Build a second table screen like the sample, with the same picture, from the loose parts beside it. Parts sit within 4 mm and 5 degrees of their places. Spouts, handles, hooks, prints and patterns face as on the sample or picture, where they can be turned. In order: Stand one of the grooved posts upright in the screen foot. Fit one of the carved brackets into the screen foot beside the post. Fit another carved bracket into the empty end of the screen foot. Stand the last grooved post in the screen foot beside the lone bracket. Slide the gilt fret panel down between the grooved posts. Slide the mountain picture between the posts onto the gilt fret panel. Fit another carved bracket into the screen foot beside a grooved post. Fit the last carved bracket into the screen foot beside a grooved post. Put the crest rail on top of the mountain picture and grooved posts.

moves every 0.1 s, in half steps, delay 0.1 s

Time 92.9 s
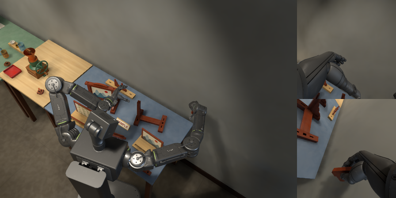C554 R590875492532593519451499587007t513528604i520548605m504548605r491536547l482535543e569825394 L475813477583547530520526406081t513510603i518411604m503411605r489410602l476412586e376780464

R410556514499462498500t501517493i498491496m500492496
R404562515499458498500
R402562515498456501500e487528531
R402564515498456501500
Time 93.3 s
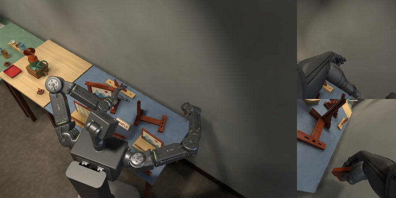C554 R576885495528593525433500574007t512528604i520548605m504548605r491536547l482535543e568830397 L475813477583547530520526406081t513510603i518411604m503411605r489410602l476412586e376780464

R400562516498456501500
R401564514500456500500
R402562515500456500500
R406562514500458500500
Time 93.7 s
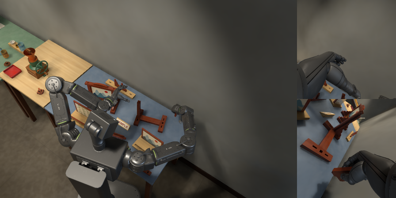C554 R560896498521593530416501554007t512528604i520548605m504548605r491536547l482535543e565836404 L475813477583547530520526406081t513510603i518411604m503411605r489410602l476412586e376780465

R412560513500462500500e470536547
R426556510500468500500
R442552507500476500500
R462544503500484500500
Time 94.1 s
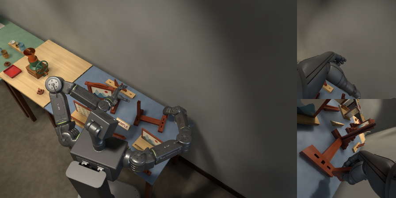C554 R546907501514593534406501535007t512528604i520548605m504548605r491536547l482535543e560842411 L475813477583547530520526406081t513510603i518411604m503411605r489410602l476412586e376780464

R479534502
R491524499500496500500
R496514500
R497508497
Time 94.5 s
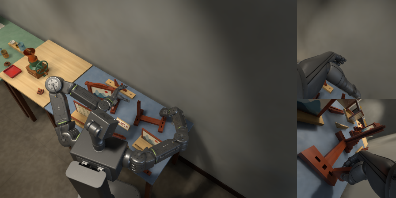C554 R542913502512593534404501529007t512528604i520548605m504548605r491536547l482535543e558845413 L475813477583547530520526406081t513510603i518411604m503411605r489410602l476412586e376780464

hold
hold
hold
R501500497
R501504497503498501500
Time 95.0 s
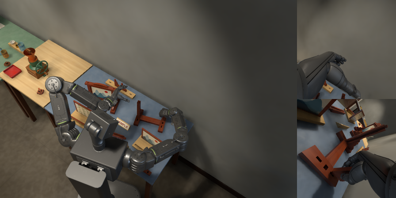C554 R542914501512593534404501529007t512528604i520548605m504548605r491536547l482535543e558845413 L475813477583547530520526406081t513510603i518411604m503411605r489410602l476412586e376780464

R501508497
R499510498
R498512496
R498514496
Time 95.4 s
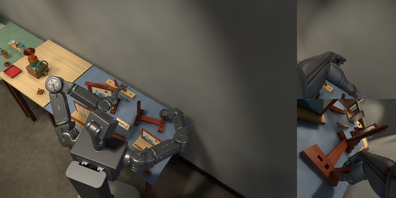C554 R542915501511593536404500528007t512528604i520548605m504548605r491536547l482535543e558847413 L475813477583547530520526406081t513510603i518411604m503411605r489410602l476412586e376780464

R498510496
R499508498
hold
hold
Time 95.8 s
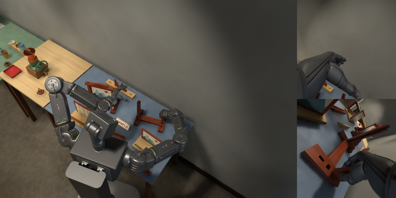C554 R542916501511593536404500529007t511528604i520547605m504547605r491536547l482535543e557848413 L475813477583547530520526406081t513510603i518411604m503411605r489410602l476412586e376780465

R499510498t503521492i498489496m500490495
R499512498t505533482i497483492m500484490r500500501
R499516498t506538477i496480490m499481488
R499520498498500501500
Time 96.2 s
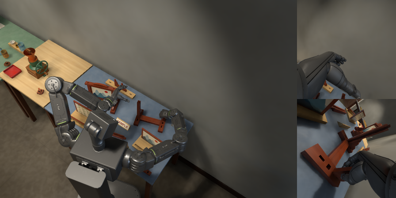C554 R542917501511593536404500529006t511529603i518547605m504547604r491536547l482535543e557848413 L475813477583547530520526406081t513510603i518411604m503411605r489410602l476412586e376780465

R499524498t507538477i497479489r500501500
R501528497496502500500m498481488
R501532497
R502532499
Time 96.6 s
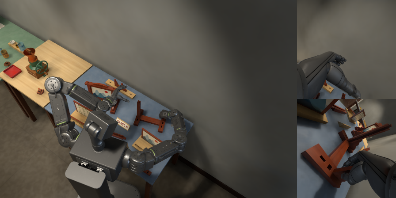C554 R542918501511593535404500529005t511529603i520546605m506547604r492536547l482535543e556849414 L475813477583547530520527406081t513510603i518411604m503411605r489410602l476412586e376780465

R502526499t508539476m498481489r500500499
R503524497
R503522497
R503518497
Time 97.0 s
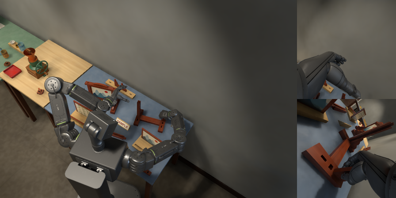C554 R542919501511593535405500530005t510528603i519546605m505547604r492536547l482535543e556850414 L475813477583547530520527406081t513510603i518411604m503411605r489410602l476412586e376780465

R501512497
R501506497
R501504497
hold
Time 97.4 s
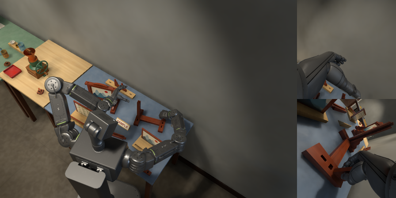C554 R542919501511593534404500530005t511528603i519546605m505547604r492536547l482535543e556850414 L475813477583547530520526406081t513510603i518411604m503411605r489410602l476412586e376780465

hold
hold
hold
Li501500500r500507501l500501501
Lm501500500r500532497l501517506
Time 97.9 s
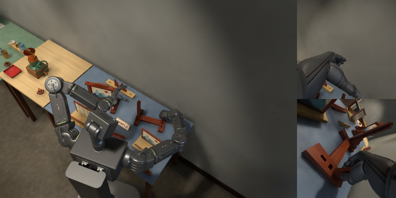C554 R542919501511593534404500530005t511528603i519546605m505547604r492536547l482535543e556849414 L475813477583547530520526406081t513510603i518411604m503411605r489411602l476412586e375780465

Li502500500m502500500r501553476l505544499
Lr502547460l506553476
Lr501524458l504536460
hold
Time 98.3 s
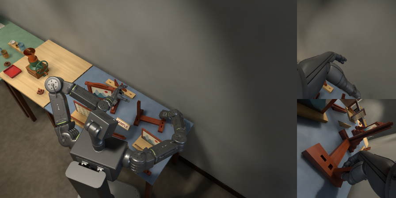C554 R542919501511593534404500530005t511528603i519546605m505547604r492536547l482535543e556849414 L475813477583547530520526406081t513510603i520411604m505411605r491467566l482468567e376780464

Lr500500493l500500485
Lr501500498l500500495
Rt503522491i498490496m499490495 L499502498498498501500t500495501i500508501m500506500r501500498l501500497
R501504497t499500500i500499500m500499500 L497508497496496500500t500489501i500514501m500511500e507492495
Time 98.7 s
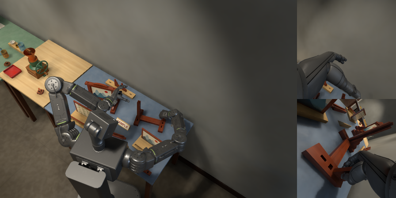C554 R542919501511593534404500530006t511528604i519546605m505547604r492536547l482535543e556849414 L475813477583547530520526406081t513510604i520413605m505412605r492467557l482468551e376780464

R501502497t500499500i500501500m500501500 L495516498491490499500t500489501i500514501m500512500e513482490
R501500497t500499500i500502500m500501500 L490526498484484498500t500487500i500511500m500512500e521472482
R501496497t501499500i500502500m500502500 L485536495478478499500t500488500i500504500m500512500e528468479
Rt501498500i500502500m500502500 L480546493471472499500t500495500i500504500m500505500e534466479
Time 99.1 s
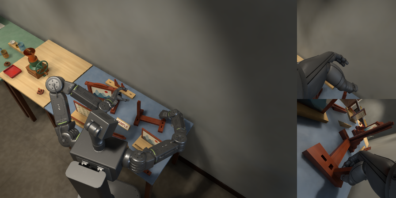C554 R542919501511593534404501529011t510526604i520549605m505549605r492536547l482535543e556849413 L474817477581549533527518406054t513494604i520428606m505427605r492466556l483467550e378776462

R499492498t501492500i500510500m500509500r500499503l500500502 L477552492469468498500t500495500i500504500m500505500e539468479
R499490498t501492500i500511500m500512500l500499503 L475554493467466499500t500489499i500506499m500504499r499500499e541470478
R497482497m500509500r500498506l500499505 L476556495466466497500t500499500i500501500m500502500r499500500e539472479
R497472497r500500503 L477556497466466497500t500490499i500505499m500506499r500500499e537474480
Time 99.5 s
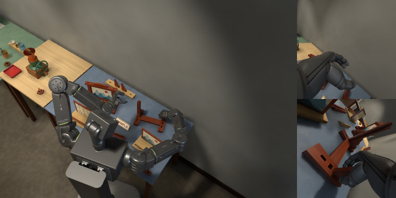C554 R543918501511593534404501529029t512518604i520559605m505560605r492535550l482534546e557849413 L470826477575555538545500411040t513486604i520433605m505433605r491467555l482467550e385770458

R497454493t501499500i500502500r500501503e514470492 L477556497466466497500t500504500i500499500m500499500r500500501e536474478
R502438488500502500500r500500502l500500501e522458484 L476554495467468499500t500503500e537474474
R508428479501508497500l500500501 L476554495467468499500e536474472
R517424469503514492500 L476554495465468500500e534480477
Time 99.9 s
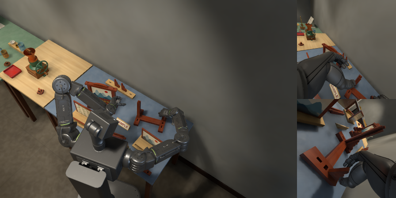C554 R543910500511593534405501530031t512517604i520561605m505561605r492535553l482534548e559844411 L467835477569561540559485421043t513488604i520433605m505432605r492467556l482467550e389767455

R528424458505522487500r500500501l501500501 L476554495464466498500e529492492
R539428444508530483500r500500501 L474554496466466497500e521506508
R546434435512536482500 L475556498466466497500e516518523
R549440427514538481500r500499501 L475556498467466499500
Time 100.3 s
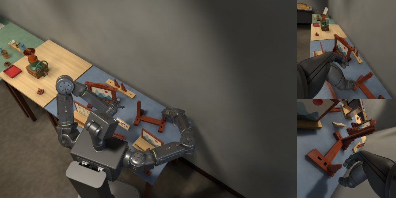C554 R550897491526590535411508546031t512517604i520561605m505561605r492535555l482533549e568831397 L462846476561568540574468441045t513489604i520432605m505432605r492467556l482467550e395766454

R548444423516538480500l500499501 L475556498465466500500
R546448420518538481500 L475556498467468499500
R544450418520538481500 L475556498466468497500
R544452418523538482500 L475556498466468497500
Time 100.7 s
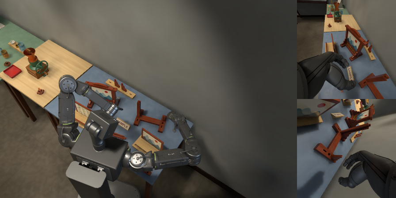C554 R559888478544582536425512565031t512517604i520561605m505561605r492534556l482533550e572826379 L458856476554576536583458464045t513489604i520432605m505432605r492467556l482467550e396771460

R543454417523538482500 L475556498466466497500
R541458417525538483500 L475556498466466497500
R538464421526536485500 L475556498466466497500
R532472426525532487500 L475556498466468497500
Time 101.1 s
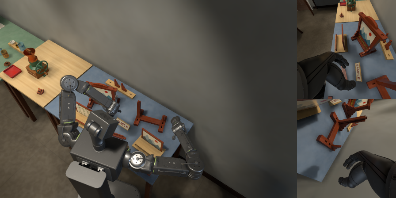C554 R567880464560572536442508581031t512517604i520561605m505561605r492534556l482532550e571828360 L455866476549582531587452490045t513489604i520432605m505432605r492467556l482467550e394778466

R524478438521524489500 L475556498466468497500
R515484454517516493500 L476556499466468497500
R507490471511510495500 L474556500466468497500
L474556500466468497500
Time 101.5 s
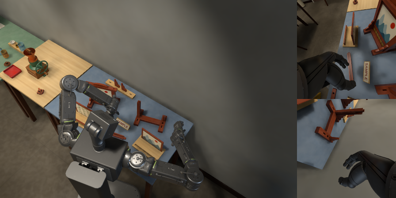C554 R570877455567565536452501588031t512517604i520561605m505561605r492534556l482532550e568830349 L451875475545587523586451516045t513489604i520432605m505432605r492467556l482467550e391786472

R499498494 L474558500466466497500
L475558498467466499500
L475556498467466499500
L475556498466468497500
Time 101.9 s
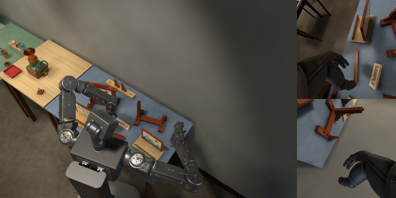C554 R571877455568565536453500588031t512517604i520561605m505561605r492534556l482532550e568830348 L447885475542590514580457542045t513489604i520432605m505432605r492467556l482467550e387796477

L473556498466468497500e459576522
L473558498466468497500e454584520
L473558498466466497500
L474558500466466497500
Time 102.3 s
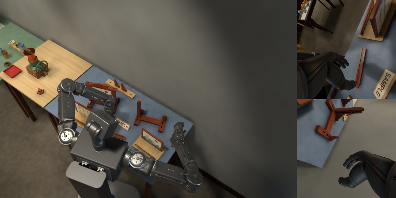C554 R571877455568565536453500588031t512517604i520561605m505561605r492534556l482532550e568830348 L443895475541591503569466564045t513489604i520432605m505432605r492467556l482467550e380809480

L473558498466466497500
L473558498468468496500
L473556498468468496500
L475556498468468496500
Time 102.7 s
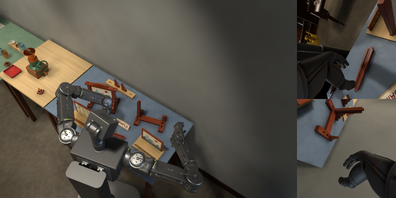C554 R571877455568565536453500588031t512517604i520561605m505561605r492534556l482532550e568830348 L439905475543590494554480582045t513489604i520432605m505432605r492467556l482467550e375820481

L476558499469468498500
L480560498471470497500
L482558499476476499500
L488554497482482499500
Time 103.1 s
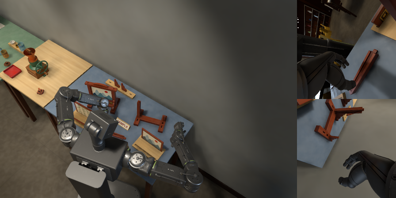C554 R571877455568565536453500588031t512517604i520561605m505561605r492534556l482532550e568830348 L436915475546588485538495592045t513489604i520432605m505432605r492467556l482467550e372830481

L494546496488488498500
L498534496
L501522497
hold
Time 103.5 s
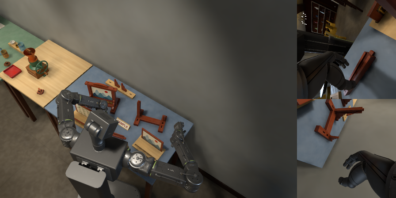C554 R571877455568565536453500588031t512517604i520561605m505561605r492534556l482532550e568830348 L435921474547587483534500594045t513489604i520432605m505432605r492467556l482467550e373835480

L499504498
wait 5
L497498497
hold
hold
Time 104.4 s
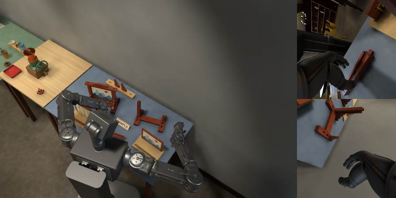C554 R571877455568565536453500588031t512517604i520561605m505561605r492534556l482532550e568830348 L435922474547587483533500594045t513489604i520432605m505432605r492467556l482467550e373836480

L497498499
hold
hold
L500506500
L503516501
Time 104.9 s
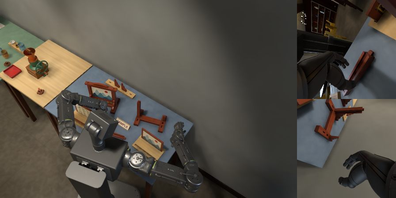C554 R571877455568565536453500588031t512517604i520561605m505561605r492534556l482532550e568830348 L435922474547587483534500594045t513489604i520432605m505432605r492467556l482467550e373836480

L504532500
L506542499
L506540498
L504530498
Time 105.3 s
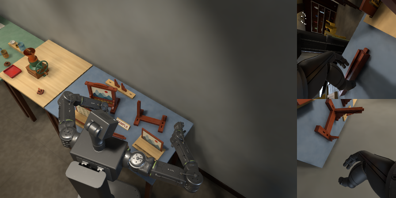C554 R571877455568565536453500588031t512517604i520561605m505561605r492534556l482532550e568830348 L436928474547587483534500594045t513489604i520432605m505432605r492467556l482467550e376840481

L502518499
Le512502503
L499502498
hold
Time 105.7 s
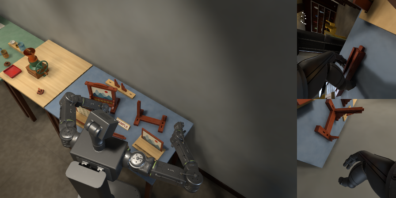C554 R571877455568565536453500588031t512517604i520561605m505561605r492534556l482532550e568830348 L437931474547587483534500594045t513489604i520432605m505432605r492467556l482467550e377841481

hold
hold
Lt500495500i500505500m500504500
hold
Lt500495500m500504500
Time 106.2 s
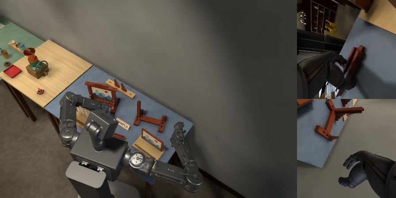C554 R571877455568565536453500588031t512517604i520561605m505561605r492534556l482532550e568830348 L437931474547587483534500594039t513486604i520436605m505434605r492467556l482467550e378841481

Lt500496500i500504500m500504500
Lt500496500i500504500m500504500
Lt500496500i500504500m500504500
Lt500496500i500504500m500504500
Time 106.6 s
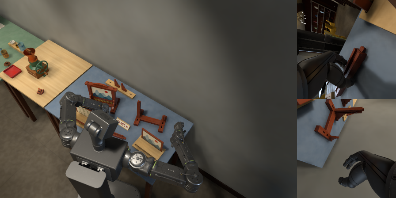C554 R571877455568565536453500588031t512517604i520561605m505561605r492534556l482532550e568830348 L437931474547587483534500594030t513482604i520440605m505439605r492467556l482467550e378841481

Lt500496500i500504500m500504500
Lt500496500i500504500m500504500
Lt500496500i500505500m500504500
Li500501500m500501500r500500499
Lt501488497i499505499m500504499r500500498l500500499
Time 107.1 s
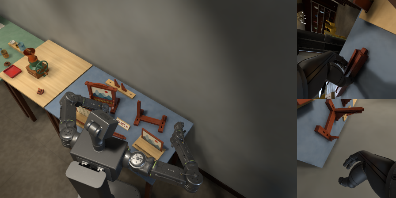C554 R571877455568565536453500588031t512517604i520561605m505561605r492534556l482532550e568830348 L437931474547587483534500594023t513479605i520444606m505443605r492467556l482467550e378841481

Lt502480493i499508497m500507497r500500497l500500498
Lt502478492i499510496m500509496
L497496499t502478492i499513496m499512495r500500497l501500498
L497492499t502479493m499512496l501499498
L497482499r500500498
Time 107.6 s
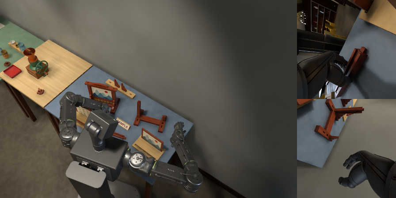C554 R571877455568565536453500588031t512517604i520561605m505561605r492534556l482532550e568830348 L437931474547587483533500594021t513477604i520444605m505443605r492467552l482467547e377841481

L499468498i498512497m500511496r500500498l500500498
L499454498
L499442498r500500498l500500498
L499440498
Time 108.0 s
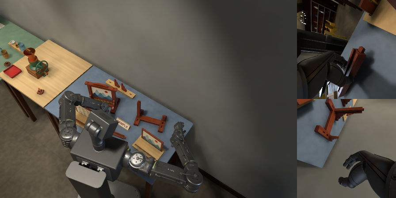C554 R571877455568565536453500588031t512517604i520561605m505561605r492534556l482532550e568830348 L437925474547587484533500594021t513477604i520444605m505444605r492467550l482467545e375836481

L497450499
L497466499r500499499l500499499
L497482499
hold
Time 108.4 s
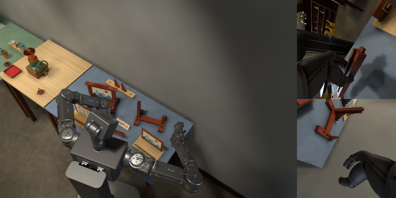C554 R571877455568564536453500588031t512517604i520561605m505561605r492534556l482532550e568830348 L436918474547587484533500594021t513477604i520444605m506444605r492466549l482466544e373833481

hold
Lr500499499l500499499
hold
L499498498
L504492498496498502500
L511484500492494501500r499499499
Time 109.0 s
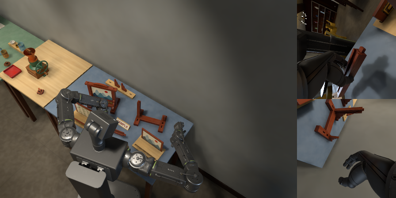C554 R571877455568565536453500588031t512517604i520561605m505561605r492534556l482532550e568830348 L437917474547587483533500594021t513477604i520444605m506444605r492465548l482465543e373833481

L520472502488486503500
L530460505482480503500
L541448504476474506500
L548438506470470506500
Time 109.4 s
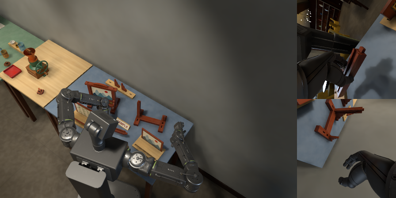C554 R571877455568565536453500588031t512517604i520561605m505561605r492534556l482532550e568830348 L440912475547586480525508596021t513477604i520444605m506444605r491464547l482465542e374832481

L553434506468466507500
L553432508468466507500
L553432506468464507500
L553432506466466506500e517488504
